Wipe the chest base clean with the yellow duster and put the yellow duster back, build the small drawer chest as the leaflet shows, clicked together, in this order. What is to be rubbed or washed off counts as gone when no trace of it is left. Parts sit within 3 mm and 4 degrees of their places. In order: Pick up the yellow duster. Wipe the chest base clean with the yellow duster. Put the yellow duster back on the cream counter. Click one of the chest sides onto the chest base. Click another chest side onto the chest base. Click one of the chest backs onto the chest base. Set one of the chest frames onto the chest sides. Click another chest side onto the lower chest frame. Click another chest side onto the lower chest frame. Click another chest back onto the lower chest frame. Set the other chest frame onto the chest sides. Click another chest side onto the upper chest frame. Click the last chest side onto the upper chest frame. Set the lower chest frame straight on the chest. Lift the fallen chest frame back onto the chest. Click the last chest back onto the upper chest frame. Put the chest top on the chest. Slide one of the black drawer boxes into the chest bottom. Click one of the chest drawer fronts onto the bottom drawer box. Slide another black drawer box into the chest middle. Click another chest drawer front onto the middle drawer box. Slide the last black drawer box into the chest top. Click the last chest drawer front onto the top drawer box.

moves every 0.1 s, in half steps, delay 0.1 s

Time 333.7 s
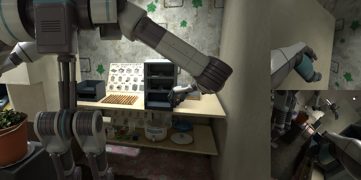C515 R565606543468592523408464515000t521549653i530567655m506568655e578533430 L362506628513560579571550450056t522480653i530404655m506404654e288537510

R507504528
R511506551500498500500
R512506567
R512502567500500500500
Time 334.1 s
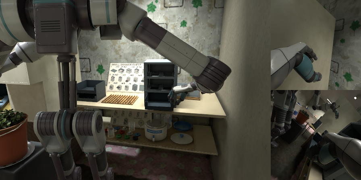C515 R566607551468592522408465514000t521549653i530567655m506568655e580535440 L362506627513560579571550450056t522480653i530404655m506404654e288537511

R508502554
R505500536e505502538
R504500523e504500523
R504500511
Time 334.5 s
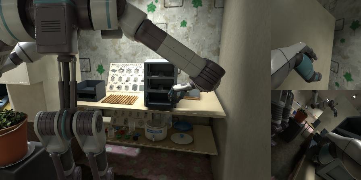C515 R568607561468592521407465514000t521549653i530567655m506568655e581536449 L362506628513561579571550450056t522480653i530404655m506404654e288537511

hold
Rt503522491m500490494
hold
hold
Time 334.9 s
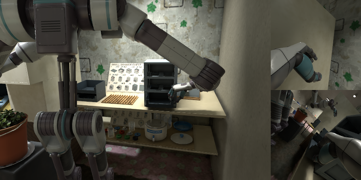C515 R568607562469592522407465514000t521549653i530567655m506568655e580537449 L362506628513560579571550450056t522480653i530404655m506404654e288537511

R500498500500500500500t502511496i500493497m500495497
Rt500500501i500499500m501500500
Rt500499500i500501500m501501500
hold
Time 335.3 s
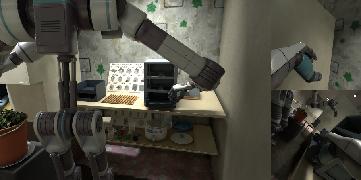C515 R568607562469593522407465514001t521548654i530568655m506569655e581537449 L362506628513560579571550450056t522480653i530404655m506404654e288537511

Rt500500499i500501500m500501500
Rt500499500m500501500
Rt500495500i500505500m500505500
Rt500491500i500509499m500508500
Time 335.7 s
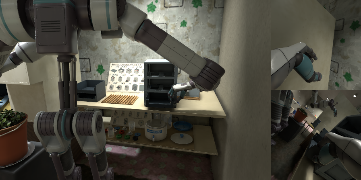C515 R568607562469592522407465514005t521546653i530570655m507571655e580537449 L362506628513560579571550450056t522480653i530404655m506404654e288537511

Rt500489499i500511499m499510499
Rt500493500m499506500
Ri500504500
hold
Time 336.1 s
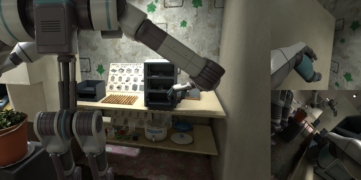C515 R568607562469592522407465514024t521536653i530581654m506580655e580537449 L362506628513560579571550450056t522480653i530404655m506404654e288537511

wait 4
R500492500
R500480500
R500460500
R503440496
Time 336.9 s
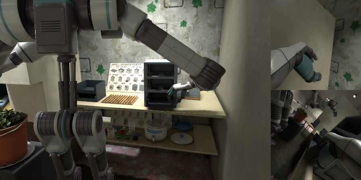C515 R568604562469592522407465514024t521536653i530581654m506580655e582535448 L362506628513560579571550450056t522480653i530404655m506404654e288537511

R511430486
R523434474
R530450469e515466472
R525468474e512474480
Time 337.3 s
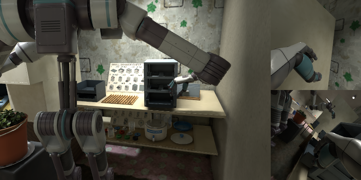C515 R572591558469593522407466514024t521536653i530581654m506580655e585528442 L362506628513560579571550450056t522480653i530404655m506404654e288537510

R517482483
hold
hold
hold
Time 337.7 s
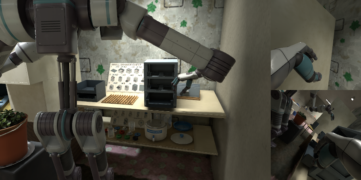C515 R575587555469592522407465514024t521536653i530581654m506580655e586526441 L362506628513560579571550450056t522480653i530404655m506404654e288537511

hold
Rt500499500i499502501m500499499
Rt500488502i498514503m500491493
Rt500471503i496531503m501477472
Rt500458500i493541499m502476453
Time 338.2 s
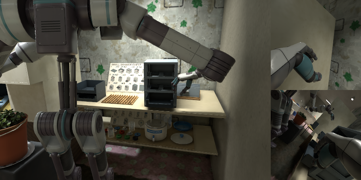C515 R575587555469592522407465514032t521530655i529589656m506575650e586526441 L362506628513560579571550450056t522480653i530404655m506404654e288537511

Rt501465497i494532496m501485450
Rt500477495i497519495m500497469
Ri498508497m501500490
Rm501500495
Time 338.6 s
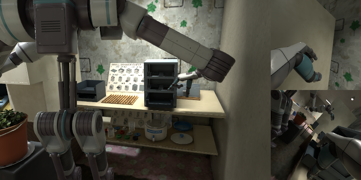C515 R575587555469592522407465514079t522490653i523624655m507555597e586526441 L362506628513560579571550450056t522480653i530404655m506404654e288537511

hold
hold
hold
hold
